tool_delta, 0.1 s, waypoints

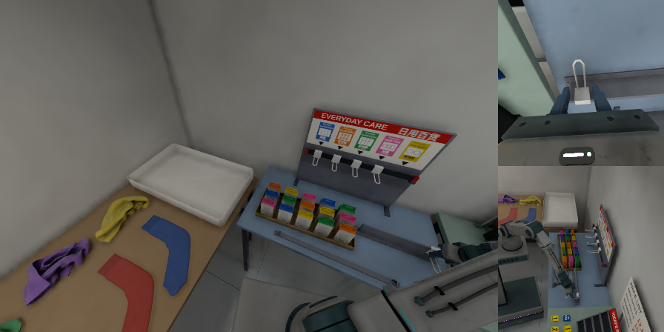R 757 736 263, 15 94 31, -90 0 44, 42. Base. Camera 816, 0 68 74, 100 0 0

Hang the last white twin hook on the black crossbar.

R501502515500501499500 B500500500
